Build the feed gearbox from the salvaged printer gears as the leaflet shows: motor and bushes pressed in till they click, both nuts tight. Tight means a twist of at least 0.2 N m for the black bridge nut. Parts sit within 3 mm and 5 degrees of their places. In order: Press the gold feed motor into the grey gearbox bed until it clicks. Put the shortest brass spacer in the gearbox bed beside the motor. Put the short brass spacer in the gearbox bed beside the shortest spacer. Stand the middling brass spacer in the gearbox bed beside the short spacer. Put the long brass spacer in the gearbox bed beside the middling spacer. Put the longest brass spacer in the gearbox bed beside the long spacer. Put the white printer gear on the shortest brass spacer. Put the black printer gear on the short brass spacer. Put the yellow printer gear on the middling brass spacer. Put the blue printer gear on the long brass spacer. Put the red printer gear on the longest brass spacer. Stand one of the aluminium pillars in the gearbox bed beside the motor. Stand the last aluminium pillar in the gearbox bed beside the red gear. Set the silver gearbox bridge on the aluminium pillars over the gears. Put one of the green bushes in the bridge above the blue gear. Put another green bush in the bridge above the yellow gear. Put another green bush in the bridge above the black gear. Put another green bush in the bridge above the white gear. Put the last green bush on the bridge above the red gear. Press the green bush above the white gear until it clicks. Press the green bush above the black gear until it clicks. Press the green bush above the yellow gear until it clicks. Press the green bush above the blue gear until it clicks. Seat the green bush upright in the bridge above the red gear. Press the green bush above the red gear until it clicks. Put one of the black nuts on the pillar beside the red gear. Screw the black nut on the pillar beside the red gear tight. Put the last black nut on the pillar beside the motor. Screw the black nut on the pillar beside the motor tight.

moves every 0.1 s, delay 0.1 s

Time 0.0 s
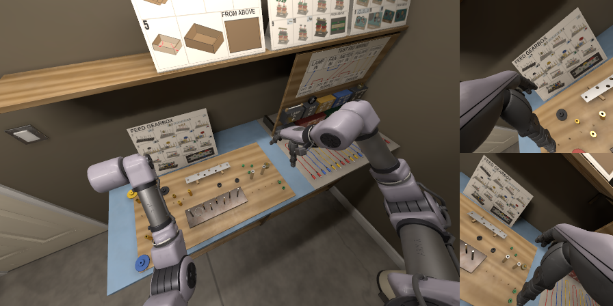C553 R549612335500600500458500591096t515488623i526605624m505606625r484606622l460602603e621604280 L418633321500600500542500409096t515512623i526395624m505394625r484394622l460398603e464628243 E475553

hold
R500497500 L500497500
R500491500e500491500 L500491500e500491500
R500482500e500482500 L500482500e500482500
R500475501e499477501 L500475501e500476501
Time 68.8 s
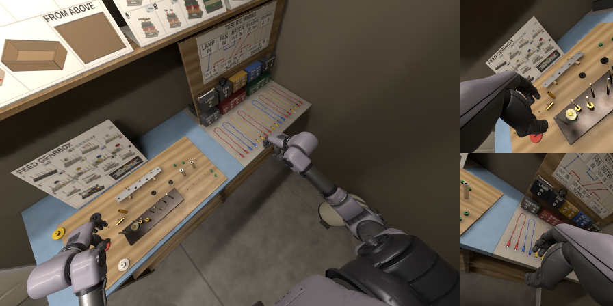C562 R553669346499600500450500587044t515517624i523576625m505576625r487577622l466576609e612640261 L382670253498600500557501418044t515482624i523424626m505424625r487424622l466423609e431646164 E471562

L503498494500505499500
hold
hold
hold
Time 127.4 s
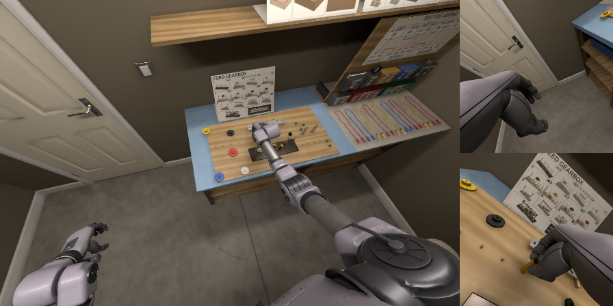C562 R540700392497600509476490596008t515535624i521558625m505559625r489553622l470555609e561637286 L380665248500600500549500413044t515482624i523424626m505424625r487424622l466423609e423637153 E471562

R500499501t502514496m500494498l500499500
Rt502512496i499492497
Rm500493497
hold
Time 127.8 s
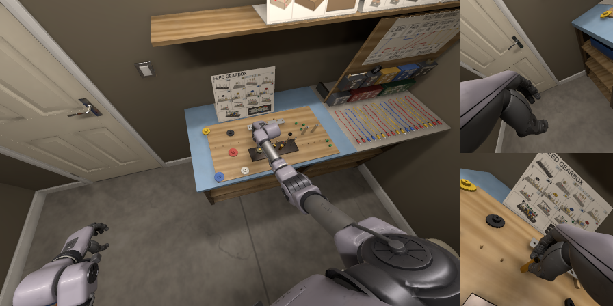C562 R540700392497600509476490596007t515536624i521558625m505559626r489553622l471554609e560637286 L380665248500600500549500413044t515482624i523424626m505424625r487424622l466423609e423637153 E471562

R501498500t502514495i499492497
R501488499t502516494i499491497
R504477498
R515471495501500499500
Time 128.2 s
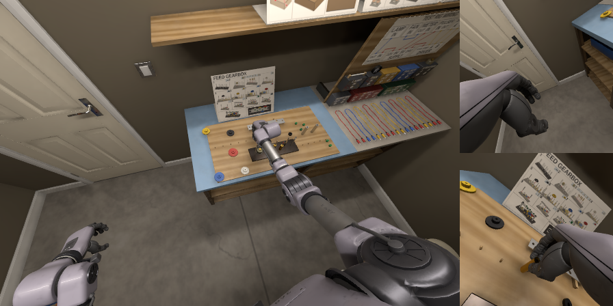C562 R540697392497600509476490596007t515536624i521558625m505559626r489553622l471554609e561637286 L380665248500600500549500413044t515482624i523424626m505424625r487424622l466423609e423637153 E471562

R527472491
R537473487500500499500
R541473486500500499500
R541475485500500499500
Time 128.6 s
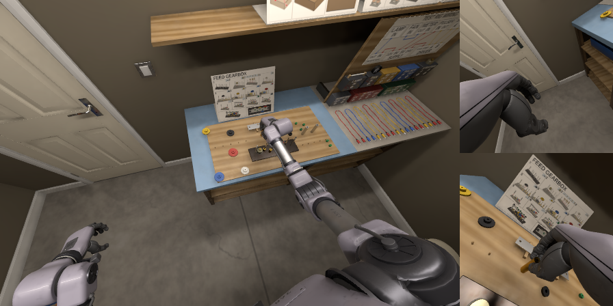C562 R552685388499599510476490596007t515536624i521558625m505559626r489553622l471554609e574640281 L380665248500600500549500413044t515482624i523424626m505424625r487424622l466423609e423637153 E471562

R542475485500500499500
R542475485500500499500
R541476485500500499500
R542481485
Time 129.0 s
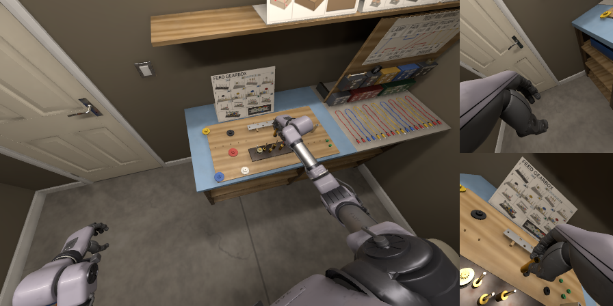C562 R569675382500599511476489596007t515536624i521558625m505559626r489553622l471554609e595637275 L380665248500600500549500413044t515482624i523424626m505424625r487424622l466423609e423637153 E471562

R541488486500500499500
R534497488
R525505491
R513506495
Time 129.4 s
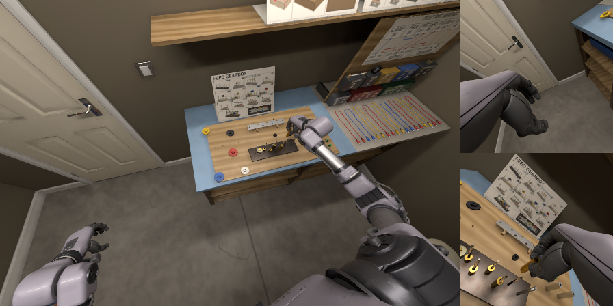C562 R584671376502599512475489596007t515536624i521558625m505559626r489553622l471554609e616625271 L380665248500600500549500413044t515482624i523424626m505424625r487424622l466423609e423637153 E471562

hold
Rt502515495m500492497
hold
hold
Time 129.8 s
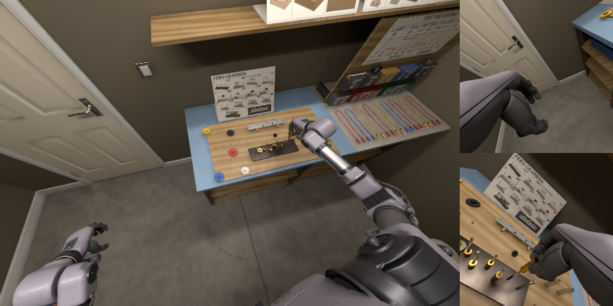C562 R586672375502599511475489596007t515536624i521558625m505559626r489553622l471554609e620623269 L380665248500600500549500413044t515482624i523424626m505424625r487424622l466423609e423637153 E471562

R500502500
R501505500501499501500
R501506500
R500505500
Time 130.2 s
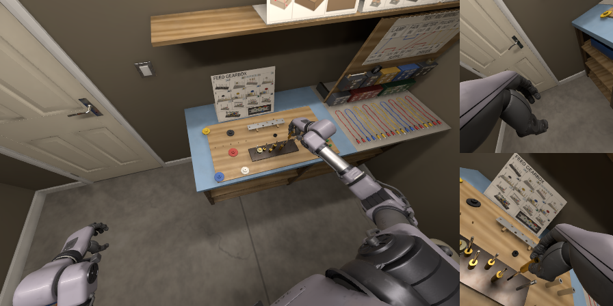C562 R586674375501599512475489596007t515536624i521558625m505559626r489553622l471554609e620623269 L380665248500600500549500413044t515482624i523424626m505424625r487424622l466423609e423637153 E471562

R499504501
R500504501
R501503500
hold
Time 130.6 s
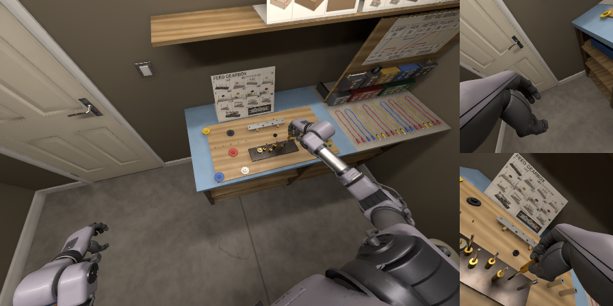C562 R586675375501599512475488596007t515536624i521558625m505559626r489553622l471554609e618625269 L380665248500600500549500413044t515482624i523424626m505424625r487424622l466423609e423637153 E471562

hold
hold
R499509500
R499519500
R499525500
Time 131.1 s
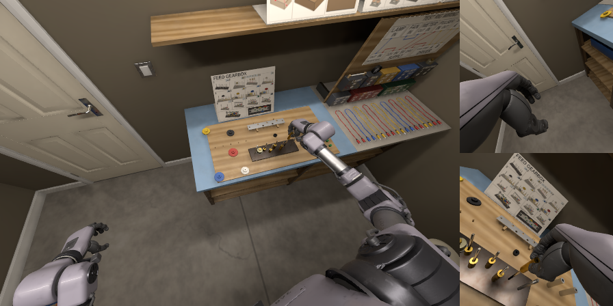C562 R586677375501599512475488596007t515536624i521558625m505559626r489553622l471554609e618625268 L380665248500600500549500413044t515482624i523424626m505424625r487424622l466423609e423637153 E471562

R500524500
R500523500
R500525500
R500524500
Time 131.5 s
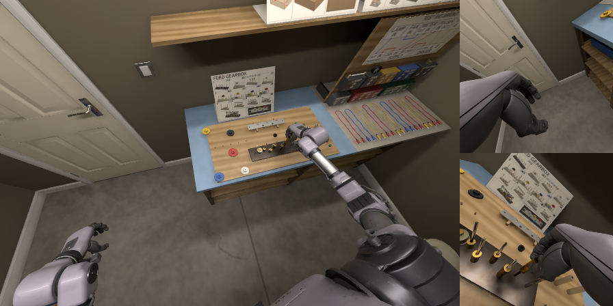C562 R586687375501599512475489596007t515536624i521558625m505559626r489553622l471554609e611631268 L380665248500600500549500413044t515482624i523424626m505424625r487424622l466423609e423637153 E471562

R500523500
R500516500
R500508500
R500502500t503515495m500492496
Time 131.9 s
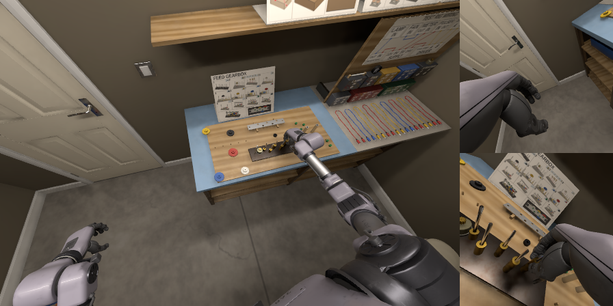C562 R586696375500599512475489596007t515536624i521558625m505559626r489553622l471554609e606635268 L380665248500600500549500413044t515482624i523424626m505424625r487424622l466423609e423637153 E471562

hold
hold
R500501500t502511496i499494498m500494497
Rt500504499i500498499m500498499
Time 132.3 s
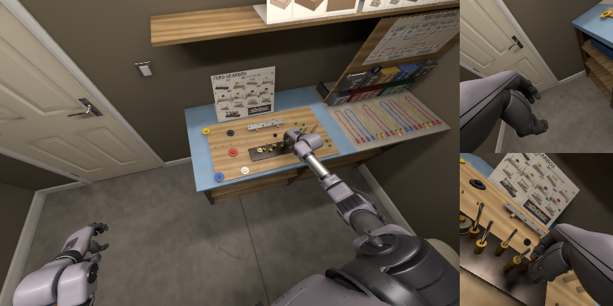C562 R586697375501599512475488596007t515536624i521558625m505558625r489553622l471554609e605635268 L380665248500600500549500413044t515482624i523424626m505424625r487424622l466423609e423637153 E471562

Rt499500500i500501500m500501500
Rt500499500r500501500l500501500
R500499500i500501500m500501500r500502500l500502500
R500496500t500499500i500501500m500501500
R499487499t500497500i500503500m500503500r500504500l499504500
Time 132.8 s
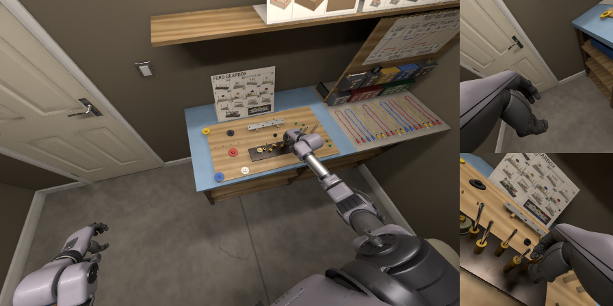C562 R586697375501599512475488596011t515534624i522559625m505560626r489553622l470554609e605635268 L380665248500600500549500413044t515482624i523424626m505424625r487424622l466423609e423637153 E471562

R496477497t500493500i501506500m500507500r499508500l499507500
R489468493499497499500t500491500i501509500m500509500r499512500l497512500
R480464487498495499500t500490500i501511500m500510500r499515500l498511501
R472467482498493500500t500489500i501511500m500510500l497514500
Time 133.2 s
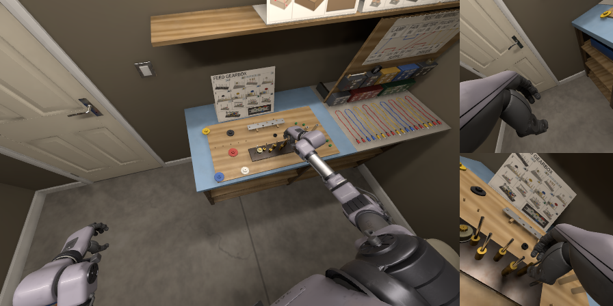C562 R584688374501599512473489596023t515528624i522565625m505567626r488561622l469562609e610633267 L380665248500600500549500413044t515482624i523424626m505424625r487424622l466423609e423637153 E471562

R466476478498492500500t500489500i501511500m500510500r499513500l497513500
R461489475497491500500r499510500l498511500
R457496473497490500500
R455500472497489500500t500498500
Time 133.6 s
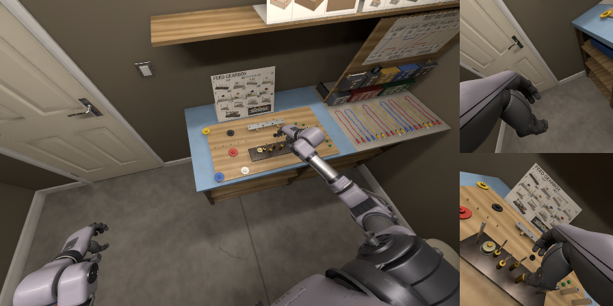C562 R571678365501600509463492593047t515516624i523578625m505579626r487577622l465578609e613632264 L380665248500600500549500413044t515482624i523424626m505424625r487424622l466423609e423637153 E471562

R457501473497490500500
R456501473497490500500
R457502473498490500500
R456503472498490500500
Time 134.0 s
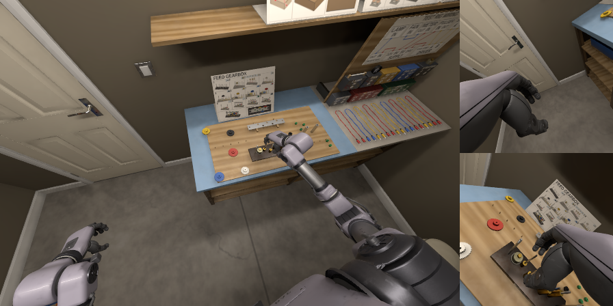C562 R553678354500600506450495587050t515514624i523579625m505580626r486580622l465581610e602641258 L380665248500600500549500413044t515482624i523424626m505424625r487424622l466423609e423637153 E471562

R457505472497490500500
R460513475497490500500
R465522478498491500500
R470532480498493500500
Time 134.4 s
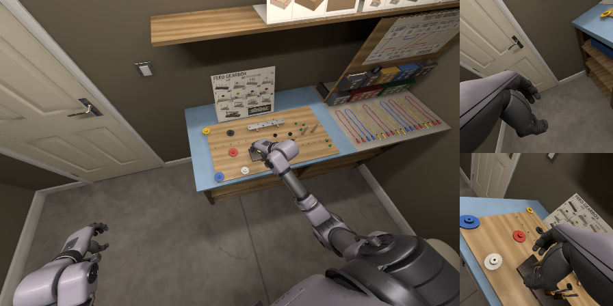C562 R535681343500600503438498579050t515514624i523579625m505580626r486580622l465581610e585650251 L380665248499600500549500413044t515482624i523424626m505424625r487424622l466423609e423637153 E471562

R473537483498494500500
R479533487499495500500
R486524491
R493513495500498500500
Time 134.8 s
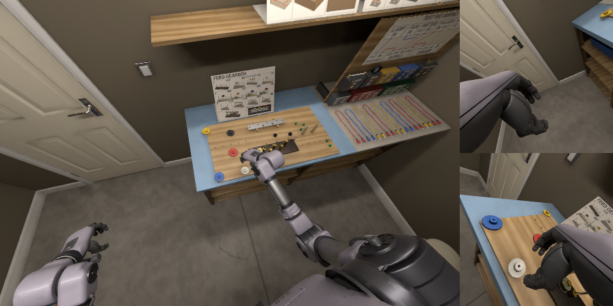C562 R524695335500600501431500573050t515514624i523579625m505580626r486580622l465581610e571653244 L380665248500600500549500413044t515482624i523424626m505424625r487424622l466423609e423637153 E471562

hold
hold
hold
R501510500t500502500i500498500m500497500r500498500
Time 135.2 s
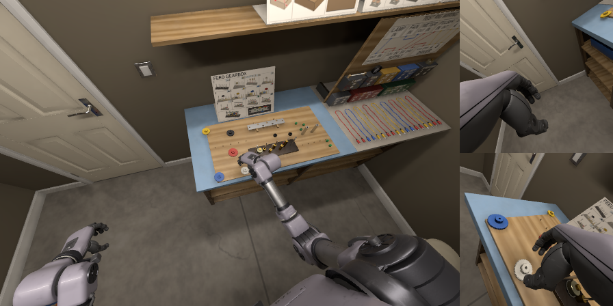C562 R522698334500600501430500571050t515514624i523579625m505580626r486580622l465581610e569653242 L380665248500600500549500413044t515482624i523424626m505424625r487424622l466423609e423637153 E471562

R501519501499501500500t500506500i500495500m500494500r500495500l501496500
R501522501r501492500l502493500
R500518501t500505500i500495500m500494500r500495500l502491500
R500513500t500504500i500495500m500495500r500495500l501497500
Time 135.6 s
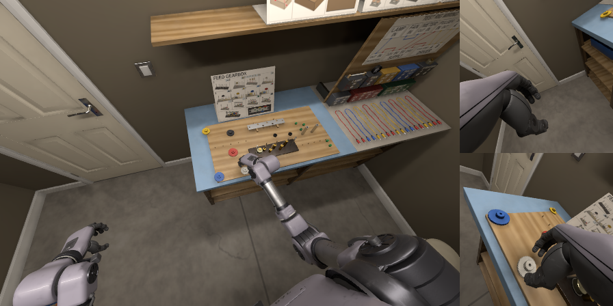C562 R522704334500600499430500572042t515518625i523575625m505575626r487576622l466577610e568653243 L380665248500600500549500413044t515482624i523424626m505424625r487424622l466423609e423637153 E471562

R500508500t500504500i500495500r500496500l501497500
R500504500t500501500i500499500r500497500l500498500
R500502500t500506499i500497499m500497499
Rt500501500i500499500m500499500
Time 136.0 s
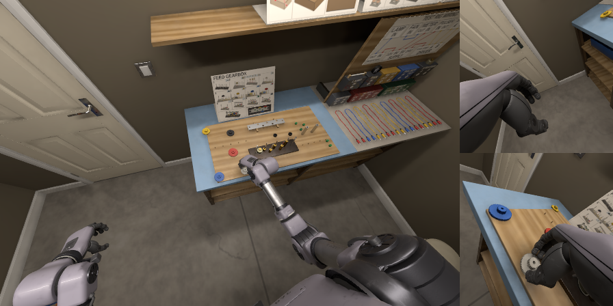C562 R523708334500600500430500572033t515522625i523570625m505570626r487570622l467572610e568653243 L380665248500600500549500413044t515482624i523424626m505424625r487424622l466423609e423637153 E471562

Rt500504499i500498499m500499499
Rt500499500i500500501m500501500
hold
Rt500500501m500499500r500498500l500498500
R500502500t500504500i500496499m500495500r500495500l501495500
R499503500t500504500i499493499
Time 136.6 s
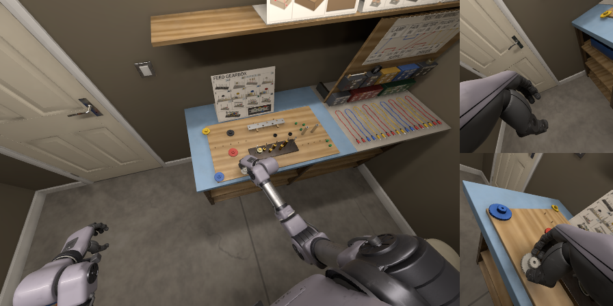C562 R523708334500600500430500572029t515525624i522569626m505569625r487569622l467570610e568653243 L380665248500600500549500413044t515482624i523424626m505424625r487424622l466423609e423637153 E471562

R499503500t500505500m500495500r500495500l501494500
Rt500499500i500501500m500495500r500495500l501494500
Rm500495500r500495500l501494500
Rt500500499m500496500r500495500l501494500
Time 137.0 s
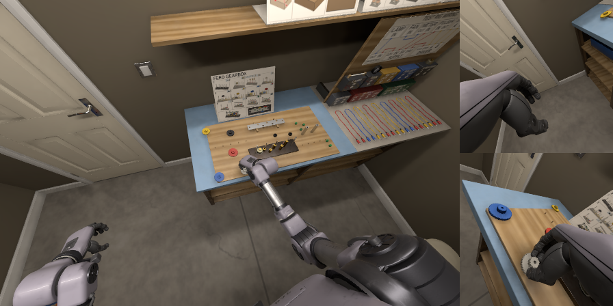C562 R522709334500600500430500572022t515526625i522564625m505562625r488562622l469562610e568653243 L380665248500600500549500413044t515482624i523424626m505424625r487424622l466423609e423637153 E471562

Rm500496501r500495500l501493500
Rt501509498i500497499m500499499r500499500l500500499
Rt502518496i499492499m500498499
R501502499500500500500
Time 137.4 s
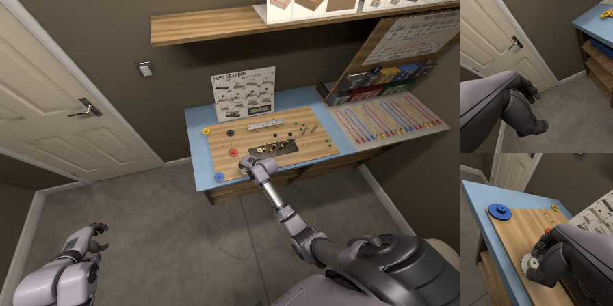C562 R522709334500600500430500572019t515528624i522565625m505559625r488558622l470557609e568653243 L380665248500600500549500413044t515482624i523424626m505424625r487424622l466423609e423637153 E471562

Rt501513497i500495499m500497499
Rt500513497i500494498m500493498r500498500l500499501
Rt501514496i499492498
Rt501515495m500492497l500498500
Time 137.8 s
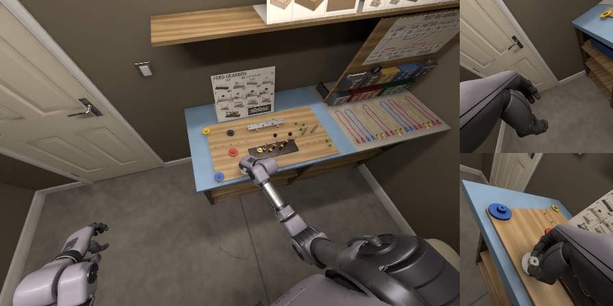C562 R522709334500600500430499572013t516533624i522562624m505560625r488558622l469559609e568653243 L380665248500600500549500413044t515482624i523424626m505424625r487424622l466423609e423637153 E471562

Rt501517494i499491497m500491497r500498500l500498500
R501500499
R501490499t501519494i499490497l500499500
R503478500500501500500
R511469503500506500500
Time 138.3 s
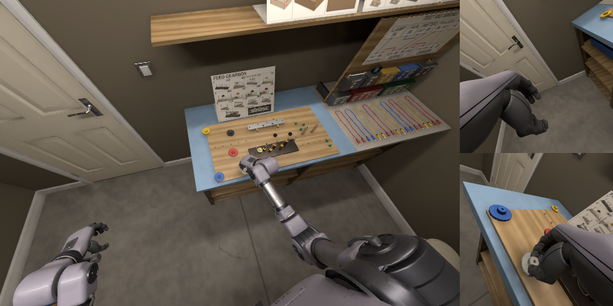C562 R523706334500600500431500572013t515533624i522562625m505560626r488556622l470557609e568653242 L380665248500600500549500413044t515482624i523424626m505424625r487424622l466423609e423637153 E471562

R521469504500511500500t502515495i499491497
R529472505500514500500t501512496i499493497m500492496
R530475506500515500500t502514495i499492497m500491496
R531475507500516500500t501516495i499491497
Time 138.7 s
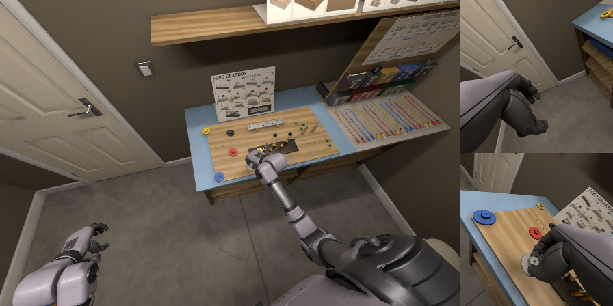C562 R532694336499600501443499582013t515533624i522562625m505560626r488556622l470557609e575653242 L380665248500600500549500413044t515482624i523424626m505424625r487424622l466423609e423637153 E471562

R531475506500516500500t501514496i499493498m500492497
R532476506500516500500t501513496m500493497
R531477506500516499500
R526484505500513499500
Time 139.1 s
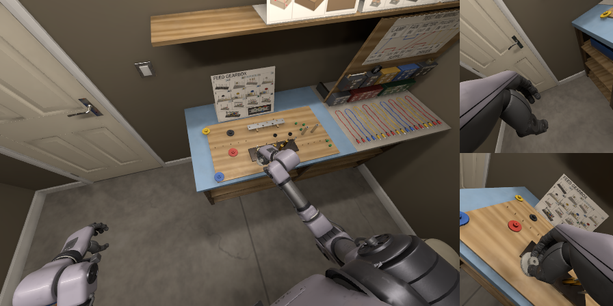C562 R544684338499600501463499593013t515532624i522562625m505560626r488556622l470557609e587650243 L380665248500600500549500413044t515482624i523424626m505424625r487424622l466423609e423637153 E471562

R520491504500510500500t501514496m500492497
R511497502500506500500t501513496m500493497
hold
hold
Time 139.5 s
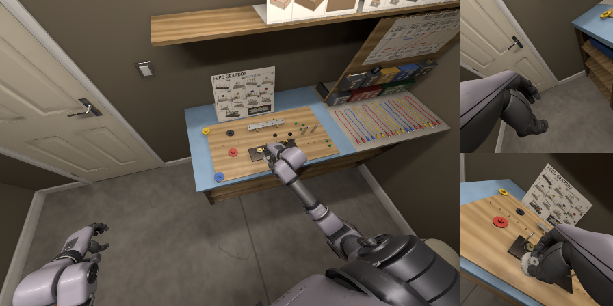C562 R551680340500600501475499597013t515532624i522562625m505560626r488556622l470557609e596647245 L380665248500600500549500413044t515482624i523424626m505424625r487424622l466423609e423637153 E471562

hold
B501499500
B508495500
R500500501 B520487500
B533478500
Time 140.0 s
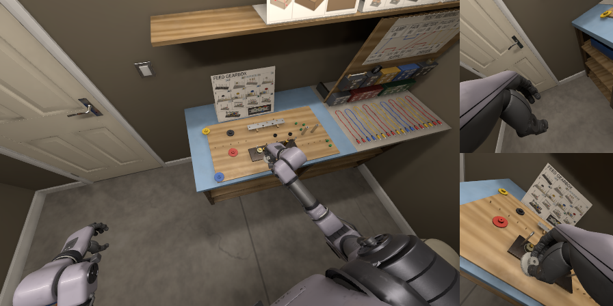C562 R550682341500600501475499597013t515532624i522562625m505560626r488556622l470557609e594648246 L379667248500600500549500413044t515482624i523424626m505424625r487424622l466423609e422639154 E471562

B541472500
B543471500
B538474500
B526482500
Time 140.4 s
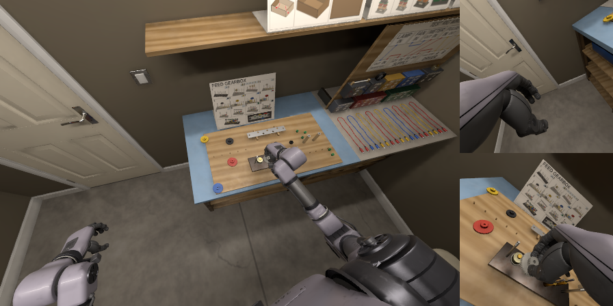C562 R552677342500600501475499597013t515532624i522562625m505560626r488556622l470557609e595644246 L381662250500600500549500413044t515482624i523424626m505424625r487424622l466423609e423634155 E471562

B512492500
hold
hold
hold
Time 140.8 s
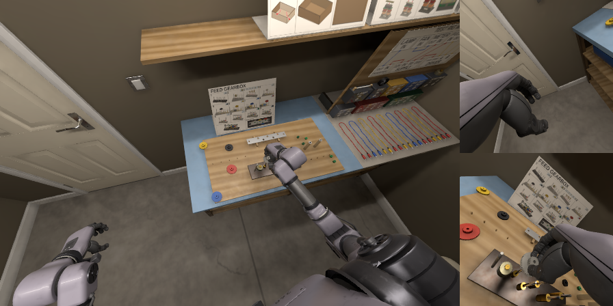C562 R553682338500600501474499597013t515532624i522562625m505560626r488556622l470557609e598649243 L383667245500600500550500413044t515482624i523424626m505424625r487424622l466423609e426639150 E471562

hold
hold
R500503500500500498500
R500506500501500497500
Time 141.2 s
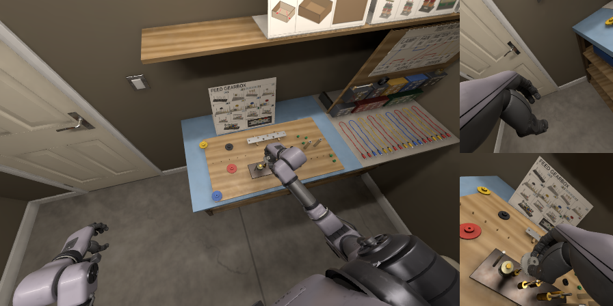C562 R549684342500600501474499597013t515532624i522562625m505560626r488556622l470557609e593651247 L378669249500600500549500413044t515482624i523424626m505424625r487424622l466423609e421641155 E471562

R499507500
R500506499
R500504500
R500504500
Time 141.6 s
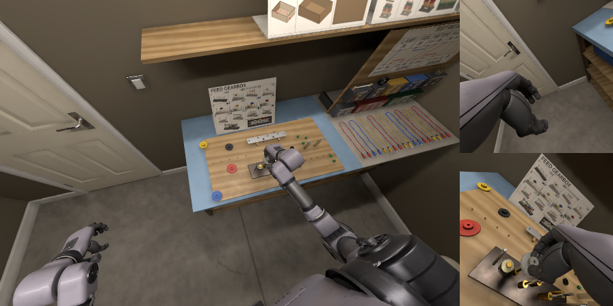C562 R553685338503600502474499597013t515532624i522562625m505560626r488556622l470557609e595650242 L383667245500600500549500413044t515482624i523424626m505424625r487424622l466423609e426639150 E471562

R500503500
hold
hold
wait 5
R500509499
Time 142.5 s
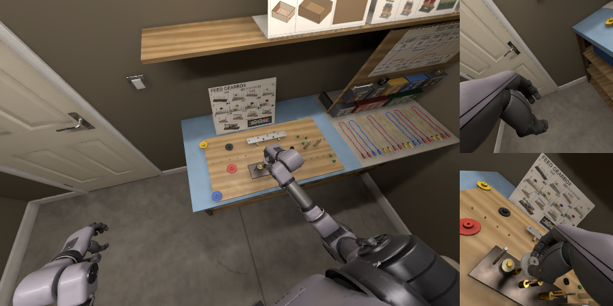C562 R553686338503600502474499597013t515532624i522562625m505560626r488556622l470557609e595650241 L383667245500600500549500413044t515482624i523424626m505424625r487424622l466423609e426639150 E471562

R500519499
R500524499
R500523500
R500523500i500494498m500492496
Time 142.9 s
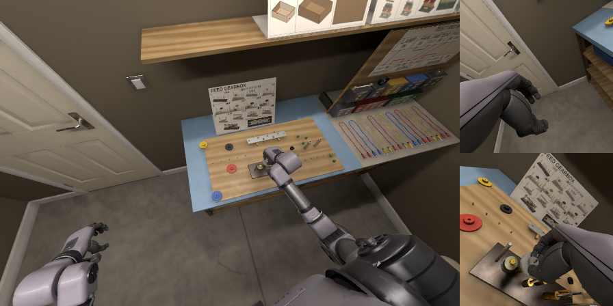C562 R553692338503600502474499597013t515532624i522562625m505560626r488556622l470557609e593651240 L383667245500600500550500413044t515482624i523424626m505424625r487424622l466423609e426639150 E471562

R500522500
R500516500
R500508500
R500503500
